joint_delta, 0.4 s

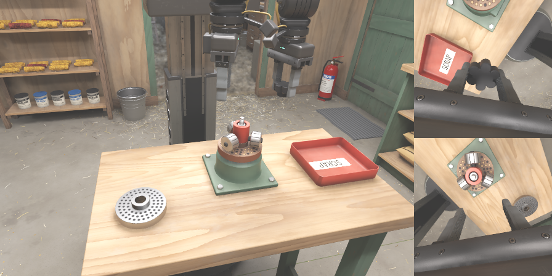R joints 105 6 -112 103 -67 10 121, 478 -57 235, 0 -1 -100, 90 -43 0, 68. L joints 98 18 -111 121 -70 -3 113, 419 130 194, 0 0 -100, -98 -21 0, 47. Torso joints 853. Base. Camera 1030 -253 462, -82 24 -52, 27 96 1

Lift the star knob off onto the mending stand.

R450430481414520480490500 L416563435515537382441490 T497 B500500500
